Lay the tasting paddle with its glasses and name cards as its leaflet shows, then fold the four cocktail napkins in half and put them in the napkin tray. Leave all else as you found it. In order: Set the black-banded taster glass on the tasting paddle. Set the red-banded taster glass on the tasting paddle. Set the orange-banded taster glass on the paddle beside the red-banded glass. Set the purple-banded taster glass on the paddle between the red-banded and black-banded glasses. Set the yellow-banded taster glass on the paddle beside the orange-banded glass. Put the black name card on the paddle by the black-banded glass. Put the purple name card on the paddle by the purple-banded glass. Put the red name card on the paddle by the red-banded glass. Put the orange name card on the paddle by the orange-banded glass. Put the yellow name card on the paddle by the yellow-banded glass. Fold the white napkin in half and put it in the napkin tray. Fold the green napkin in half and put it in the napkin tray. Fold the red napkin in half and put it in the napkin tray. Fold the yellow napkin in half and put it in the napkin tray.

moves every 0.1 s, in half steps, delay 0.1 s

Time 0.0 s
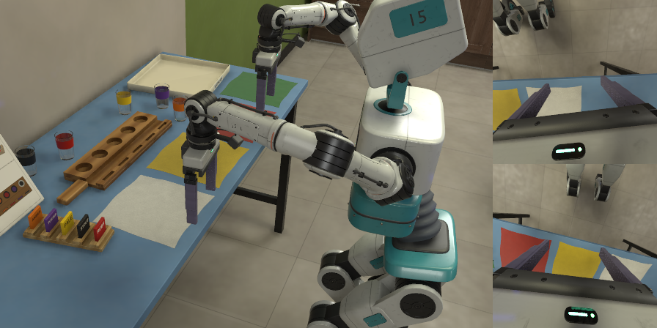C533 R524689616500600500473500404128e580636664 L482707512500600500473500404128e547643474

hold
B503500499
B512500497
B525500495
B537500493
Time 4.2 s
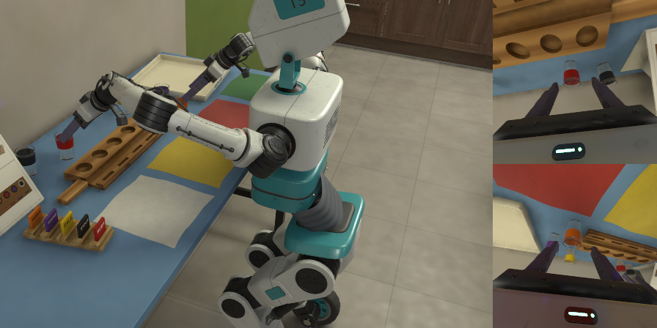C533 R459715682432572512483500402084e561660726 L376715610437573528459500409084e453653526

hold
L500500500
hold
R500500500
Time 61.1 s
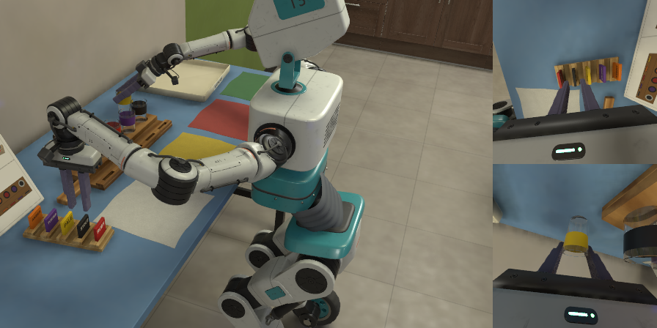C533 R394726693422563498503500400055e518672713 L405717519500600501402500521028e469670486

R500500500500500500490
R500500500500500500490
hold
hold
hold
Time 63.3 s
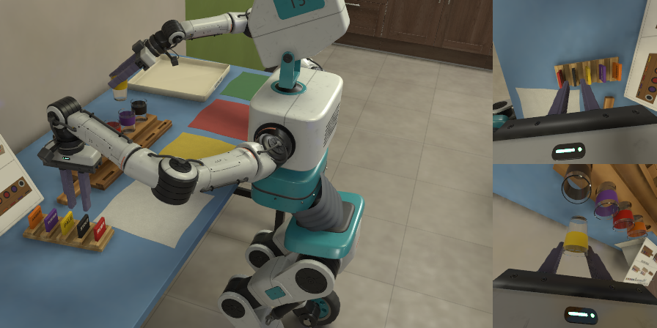C533 R397697659423563488516500401055e515656704 L405717520500600501402500521028e469670486

R497500427500490500500
R495498427500488500500
R493498426500488500500
R493500426500490500500
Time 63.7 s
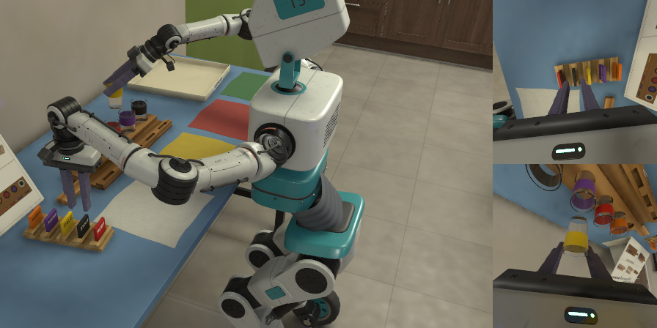C533 R396697643425563481524500403055e510656697 L405717519500600501402500521028e469670486

R493500426499490502500e476492463
R491498425499490502500
R488498427500490500500
R488500427500490500500
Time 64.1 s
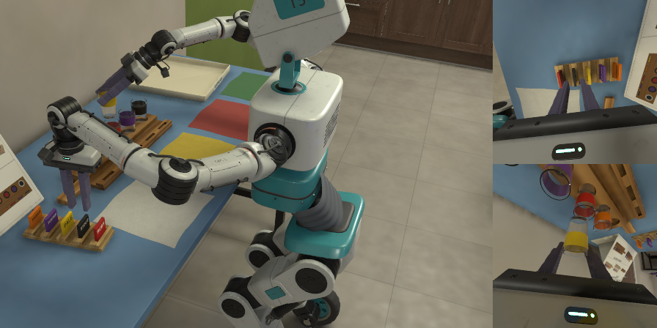C533 R394697627426563476531500405055e504655688 L405717519500600501402500521028e469670486

R486500428500488500500
R485500430500490500500
R481500429498492499500
R478502425499494502500
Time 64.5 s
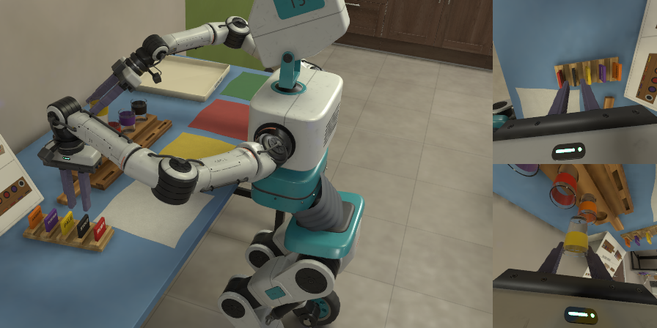C533 R390697611429563470538500408055e498658678 L405717519500600501402500521028e469670486

R476504425499496502500
R478506427499496502500
R478508434500494500500
R479514443
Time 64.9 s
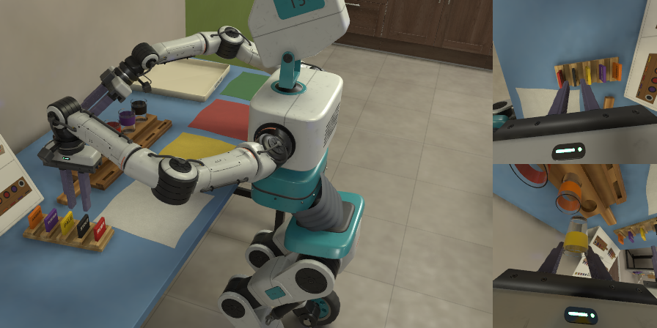C533 R386699597429563468541500409055e493660667 L405717519500600501402500521028e469670486

R482530458499498502500
R484548472
R490556486
R497554495
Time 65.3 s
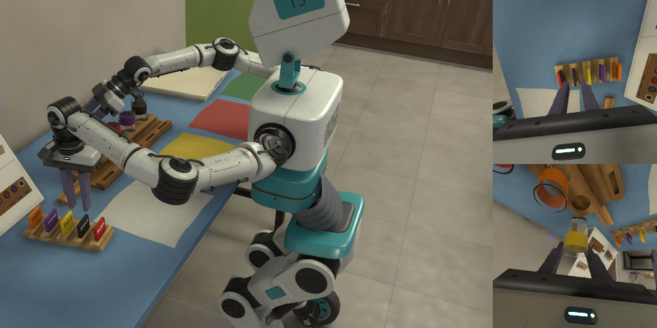C533 R382708588430563467543500410055e490668656 L405717520500600501402500521028e469670486

R500546500
R501534503
R502520501
hold
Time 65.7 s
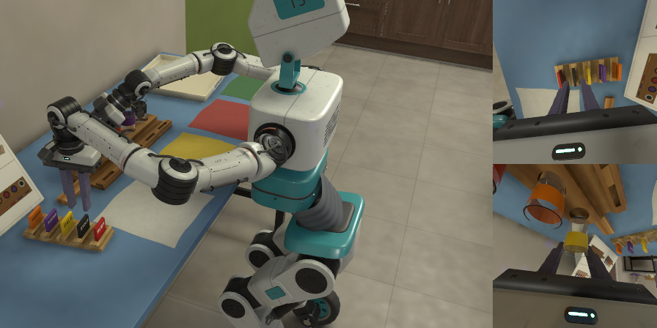C533 R382716589429563467543500410055e489671657 L405717519500600501402500521028e469670486

hold
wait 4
R500502500
R500506500
R500512500
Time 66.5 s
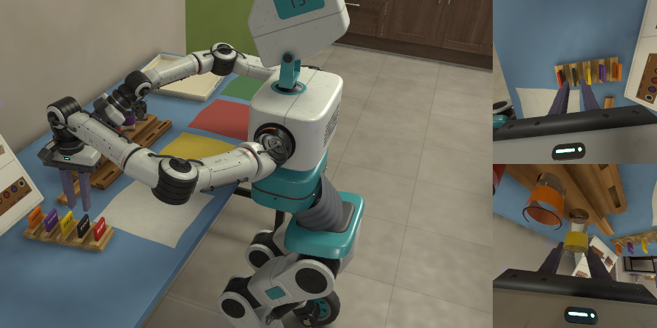C533 R382716588430563467543500410055e489671657 L405717519500600501402500521028e469670486

R500512500
R500512500
R499512502
R500512500
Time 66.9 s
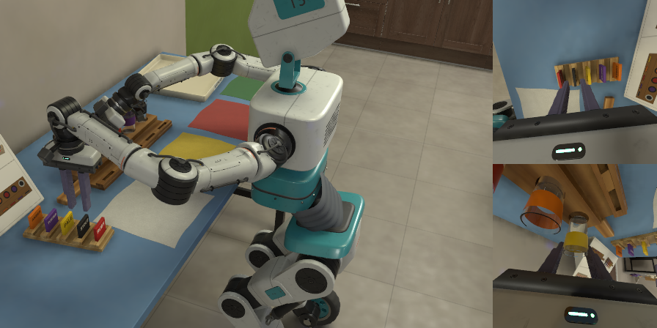C533 R382718588429563467543500410055e489672657 L405717519500600501402500521028e469670486

R500510500
R500510500
R500510500
R502512501
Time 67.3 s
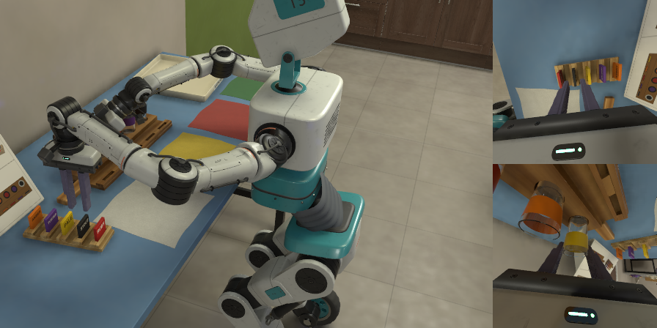C533 R382721589430563467543500410055e489674657 L405717519500600501402500521028e469670486

R502512501501500498500
R500510500
hold
hold
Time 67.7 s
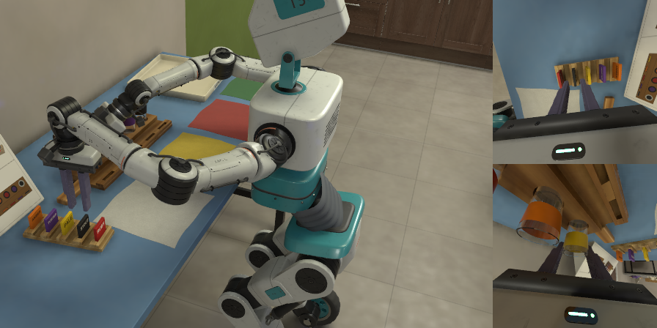C533 R382723589430563467543500410055e489674657 L405717519500600501402500521028e469670486

R500502500500500500515
hold
hold
hold
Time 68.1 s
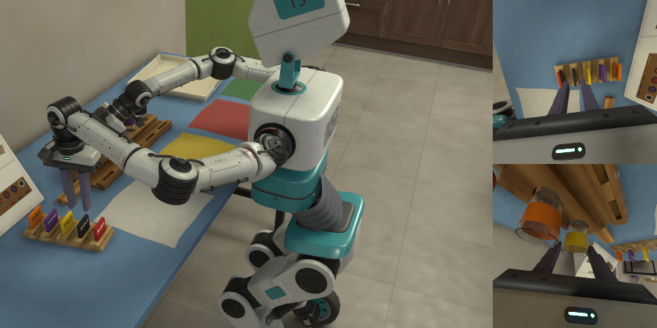C533 R382723589430563467543500410070e489674657 L405717519500600501402500521028e469670486

hold
hold
R509478503
R520454509 L499500497502502501500
R531436514e517444533 L499500496504502499500
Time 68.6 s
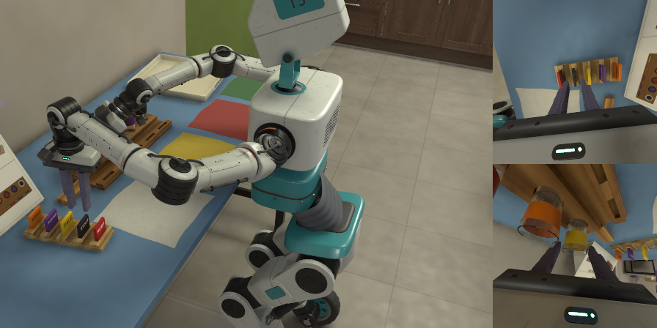C533 R383720589430563467543500410070e489673658 L405717519500600501402500522028e469670486

R538434519 L499500496504500499500
R544446527501506496500 L501502496504500499500
R548462535501516490500 L501502496504500499500
R551474542502524486500 L499502496505500497500
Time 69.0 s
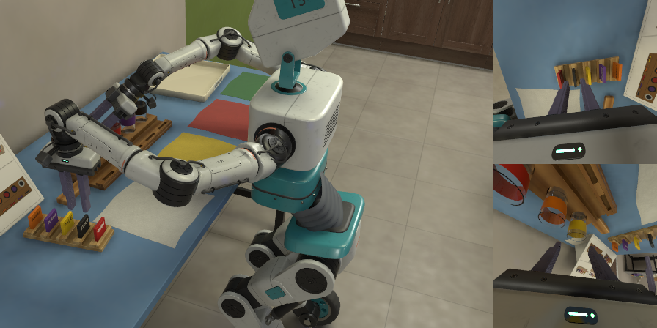C533 R393707595430565471537499407070e494658667 L405717518501600505403499522028e470671485

R556480548503526484500 L499502496505500497500
R558484555504528482500 L499502497504500499500
R559486557504530482500 L499504497504500499500
R560488560504530482500 L499504497504500499500
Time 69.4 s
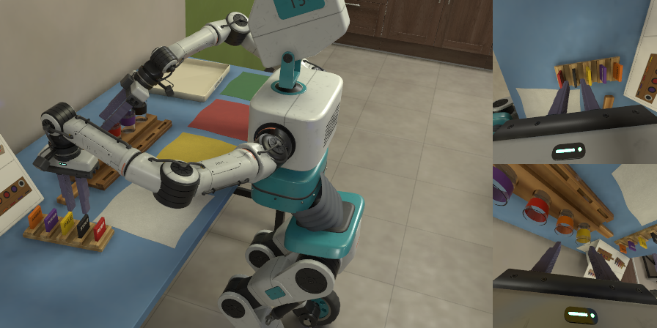C533 R406703606433573487517498402070e501648671 L405718518502600508403500522028e470671484

R560492562504530482500 L501504498504500499500
R560496562504530482500 L501504498504500499500
R557500559501530484470e526470511 L501504498504500499500
R553502555496530486500 L501504498504500499500
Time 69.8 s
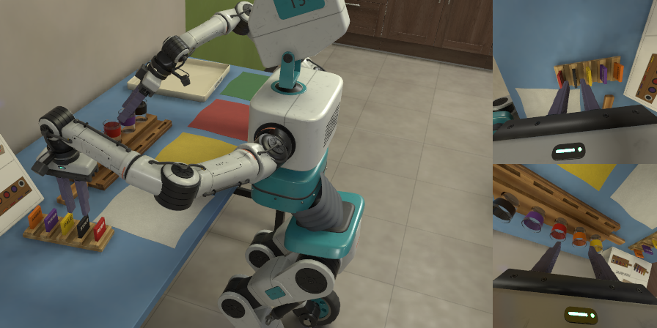C533 R419702619441581502495499400070e507641675 L405719517502599512403500522028e471672484

R550502554493530489500 L501504498506500500500
R548502554492532491500 L500504500507500498500
R548502552490532492500 L498506499
R548502552490532492500 L498506499504500499500
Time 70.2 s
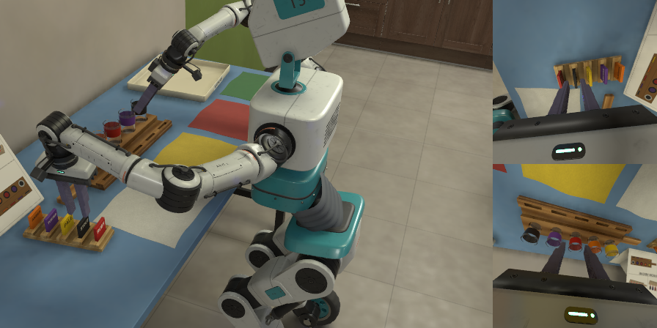C533 R429702631447585510472493404040e513637681 L405720517503599516403500522028e471673483

R548502552490530492500 L500504500504500499500
R549502550490530491500 L500506500504500499500
R549502550490532492500e531488527 L500506500504500499500
R549502550490532492500e534488526 L500506500504500499500
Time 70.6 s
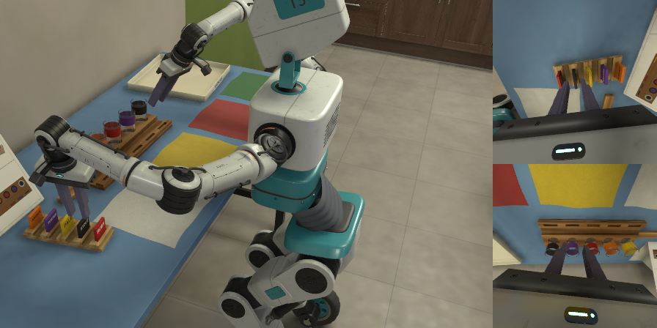C533 R439702640454588514452489413040e518636687 L405721517504598519403500522028e471674483

R547502549490530492500 L502506501504500499500
R546504551490530491500 L502506501505500497500
R546502551490532492500 L500506500505500497500
R547502549492532493500 L499506502504500499500
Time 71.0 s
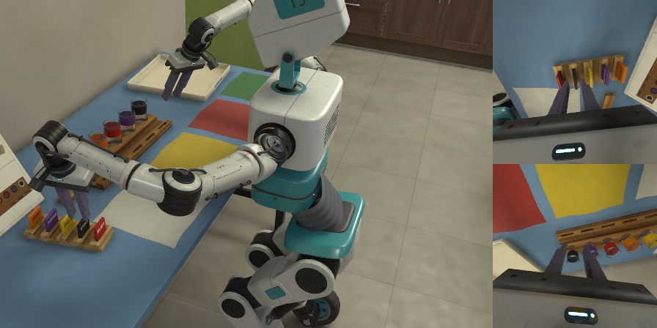C533 R450703653463591517431485430040e527635696 L405722517505597523403500522028e472675482

R545502549492530493500 L499506502504500499500
R544504550490530492500e536502526 L500506500
R544504550490532492500 L500508500
R545504549490532492500 L502508501
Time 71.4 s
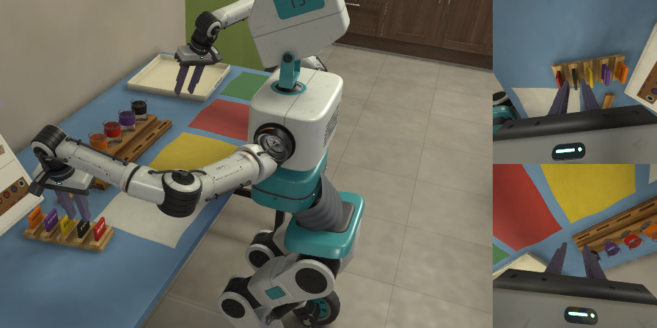C533 R460703664472594517416484449040e535635702 L405724517506597525403500522028e472675482

R541502547490530492500 L502508501
R543504548490530492500 L499510502
R541504547490532492500 L499510502
R541504547490532492500e537510523 L501510503
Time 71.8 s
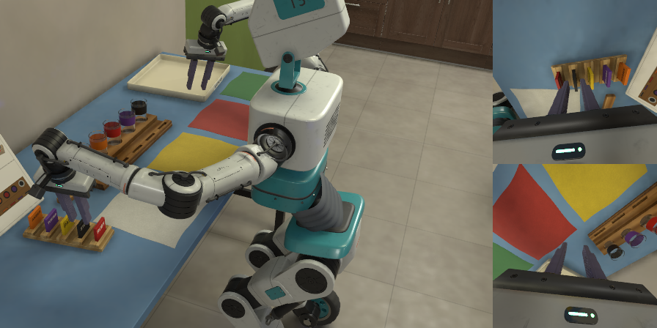C533 R469704673479597515406485468040e541638708 L405726518506597525403500522028e472676482

R541504549492530493500e537510523 L501512503
R539506549492530493500e534514524 L501514504
R537506548490530492500e533518521 L501514504
R537506548490532492500 L501514504
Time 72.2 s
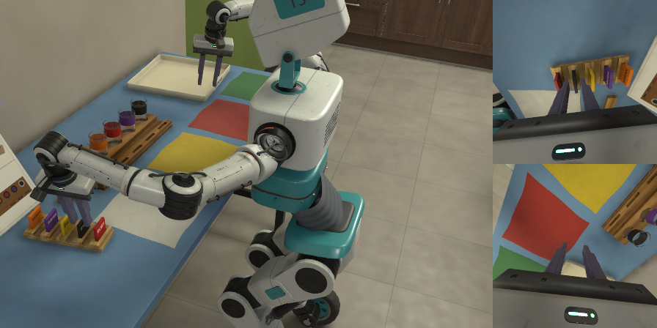C533 R477705683487598512401488492040e549641713 L405728518506597525403500522028e472676481

R537506548490532492500 L501512503
R535506547490530492500 L501512504
R533508547492530493500 L501514504
R532508544492528493500 L501514504
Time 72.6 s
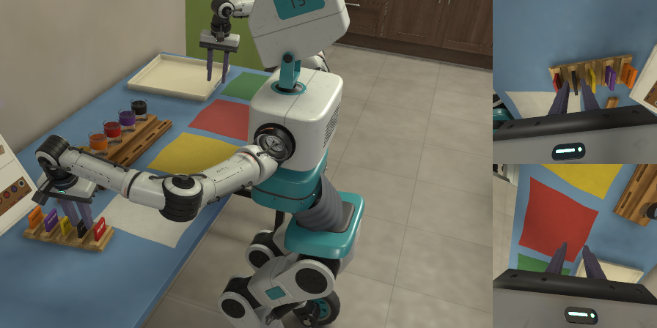C533 R486707695495600505402495519040e558647719 L405731519506597525403500522028e473678481

R529506539492526493500e521532520 L501514503
R523506533494522494500e513528517 L501510503
R515506524497516497500 L501506504
R506502513 L499504502
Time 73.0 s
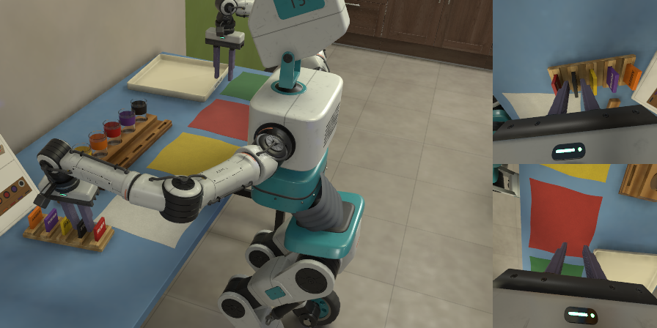C533 R491708702499600500406499535040e562653723 L406734520506597525403500522028e473678481

hold
R500500500
hold
hold
hold
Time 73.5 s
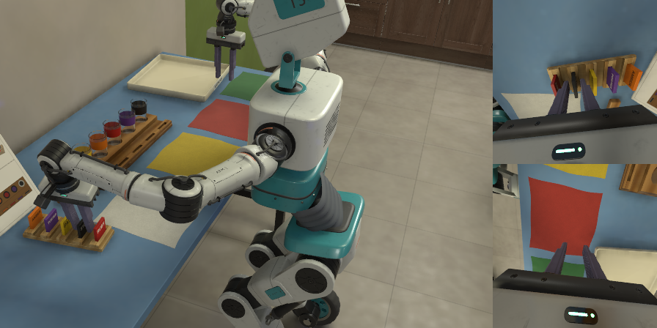C533 R491708703500600500407499536040e563653723 L406734520506597525403500522028e473678481

hold
L500500500502500501472
hold
hold
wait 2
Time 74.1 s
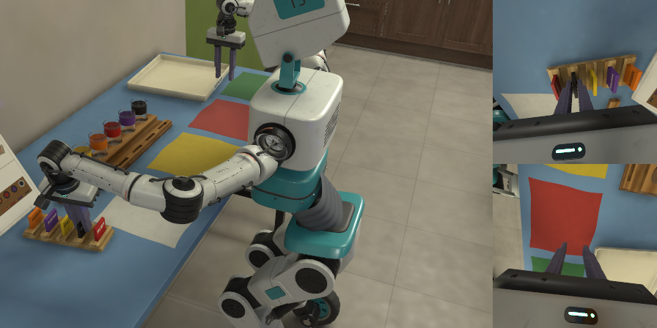C533 R491708703499600500407499536040e563653723 L406734520505597525403500522007e473678480

hold
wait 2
L500482500
L501462503
L503450516
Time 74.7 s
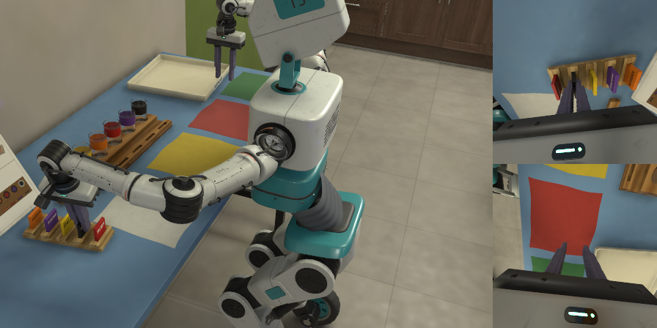C533 R491708702500600500407499535040e563653723 L406733520506597525403500522007e473678480

L505450529498502499500
L507464544498506499500
L507480555500506500500e484484516
L509492562501506498500e486484517
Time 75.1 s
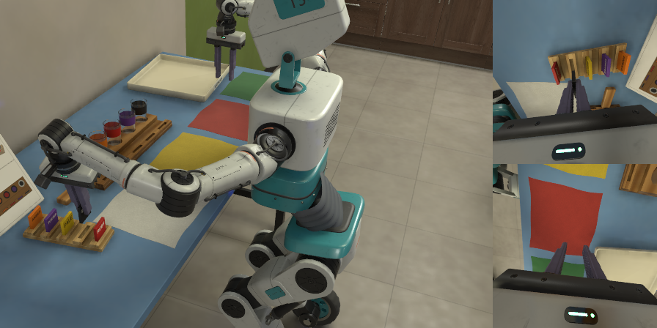C533 R491708703500600500407499536040e563653723 L407722528506597524403500525007e470674484

L507494568501508498500e482484522
L507494574500508500500e479484525
L509494576500506500500e479486527
L510496579502506501500e478486529
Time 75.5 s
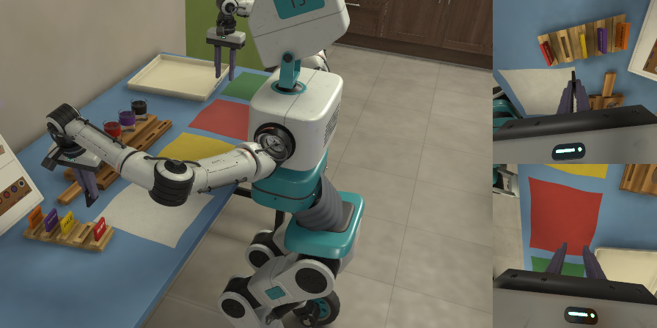C533 R491708703500600500407499535040e563653723 L409721543508597524405500530007e465671489

L510498579502508501500
L512498580500508500500
L515498576501506498500
L515498575502504501500
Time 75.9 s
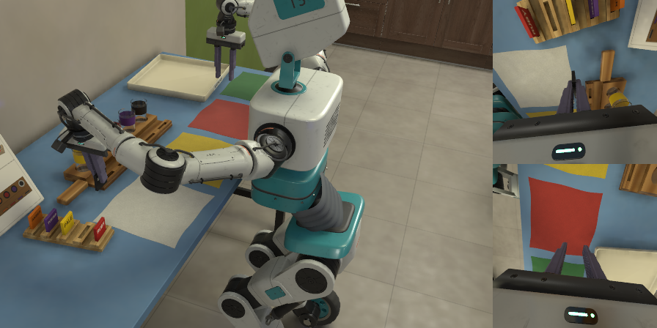C533 R491708702500600500407499535040e563653723 L411720560509597523406501535007e460668497

L517500571502504501500e483484532
L519500569
L519500569
L519500571
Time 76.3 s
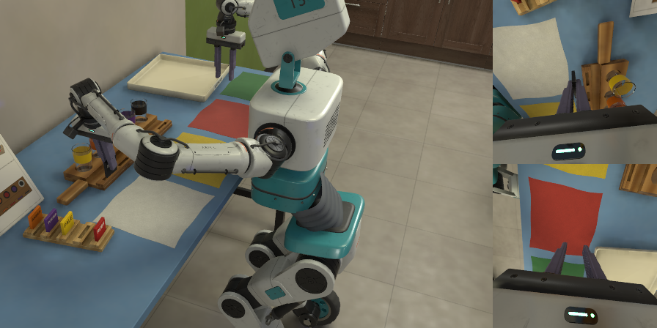C533 R491708703499600500407499535040e563653723 L415720576510597523407500537007e456665504

L517500571
L517500571e484486543
L519500569e485484546
L519500571e487488546
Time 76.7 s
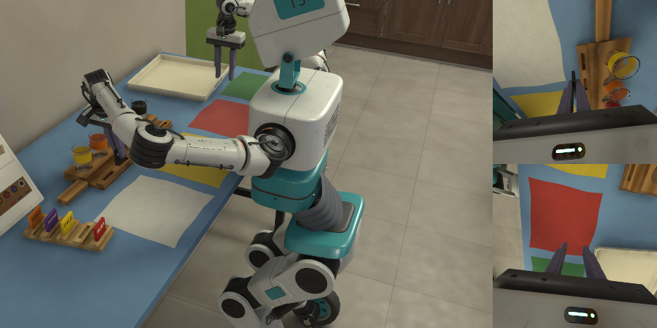C533 R491708702499600501407499535040e563653723 L419721591510597523407501537007e452662514

L519502571e486492550
L519502571e488492551
L519502569e489492553
L519502569e491494554
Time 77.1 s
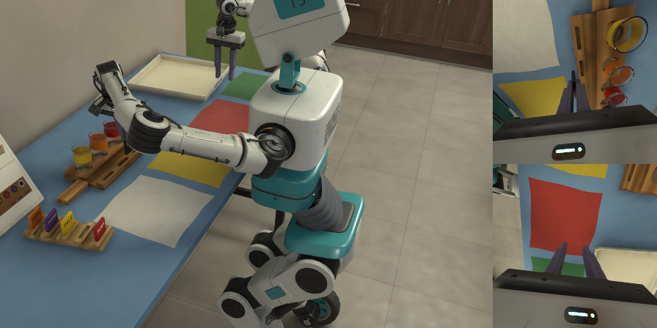C533 R491708703500600500407499536040e563653723 L422721605510597523407501537007e450661522

L519502569e492494556
L519502569e494496557
L519502571e497496560
L517504571e499498561
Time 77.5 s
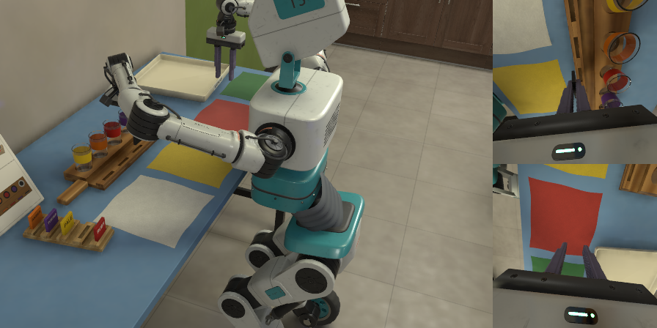C533 R491708702499600501407499535040e563653723 L427721622510597523407501537007e448659538

L517504569e501500561
L519504569e503500562
L519504569
L517504569
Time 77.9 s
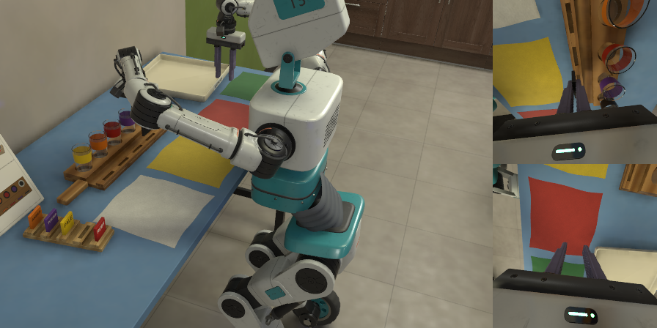C533 R491708702499600501407499535040e563653723 L431722637510597523407501537007e449660552

L518506567
L520506568
L521508570e520506568
L521516564e520508561
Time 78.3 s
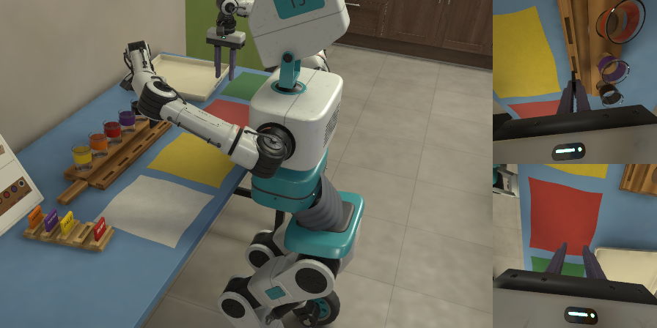C533 R491708702500600501407499536040e563653723 L436723652510597523407501537007e452662567

L518520554e517512552
L512524535
L506524521
L501516509
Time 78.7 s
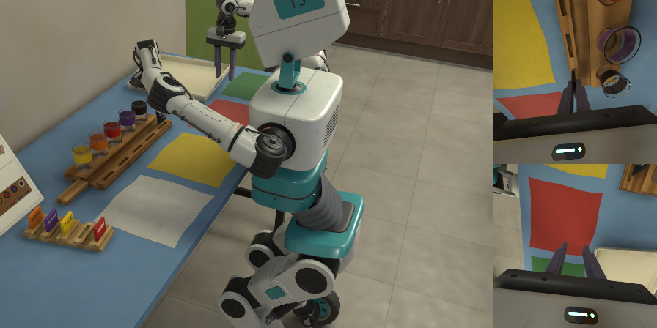C533 R491708703499600500407499535040e563653723 L439728662510597524407500537007e455665575

hold
hold
hold
hold
hold
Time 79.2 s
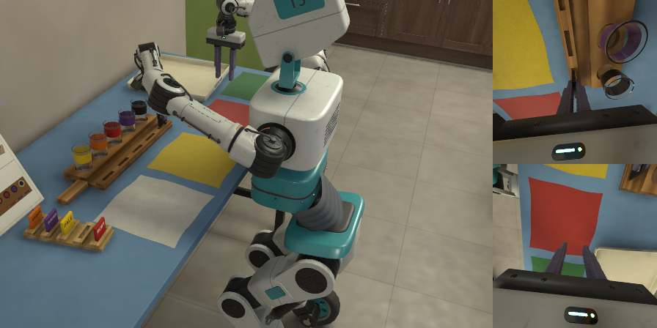C533 R491708703499600500407499535040e563653723 L439729663510597524407500537007e455665575

hold
L499504497500498500500
L497508495
L497506497
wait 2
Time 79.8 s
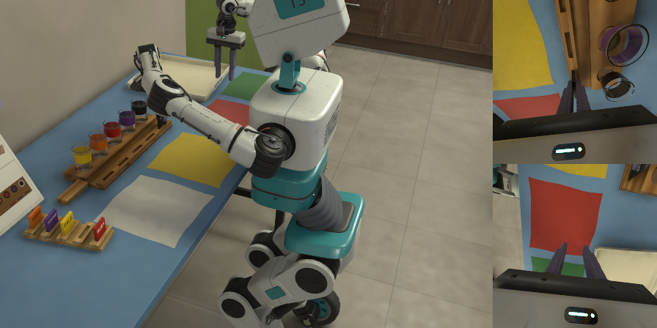C533 R491708702499600500407499535040e563653723 L438730662509597524407500536007e454665574

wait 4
L500502500
L500504500
L500506500
L500506500
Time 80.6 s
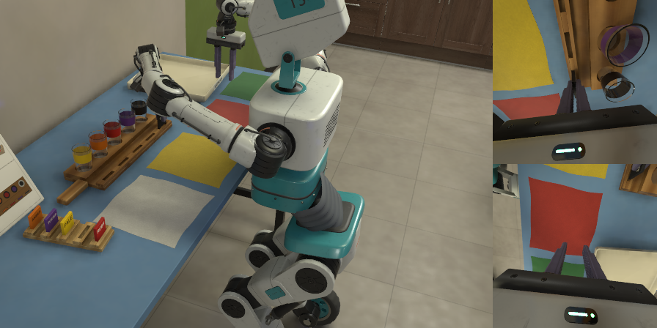C533 R491708703499600500407499536040e563653723 L439731662509597524407500536007e454666574

L500506500
L500508500
L501508498
L501506498
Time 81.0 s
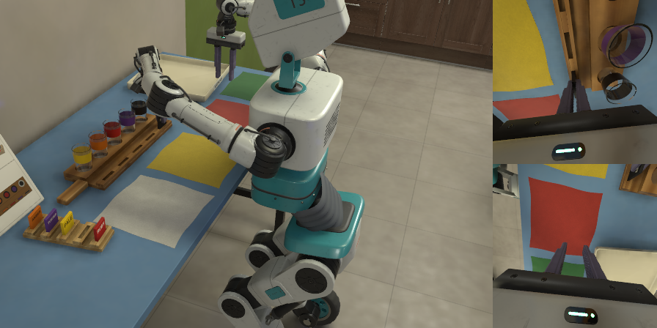C533 R491708703499600500407499535040e563653723 L439732662509597524407500536007e454666574

L500506500
L500506500
L500504500
L500502500
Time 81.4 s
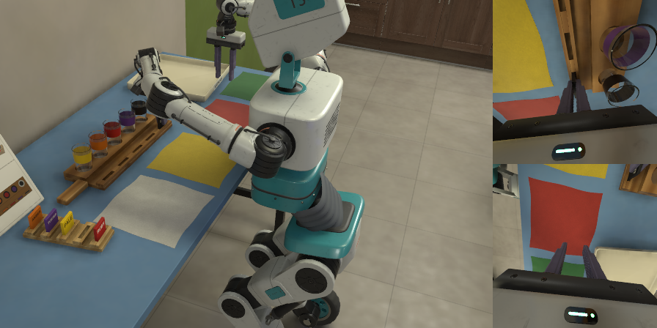C533 R491708703499600500407499535040e563653723 L439734662509597524407500536007e454667574

hold
hold
L500500500500500500521
hold
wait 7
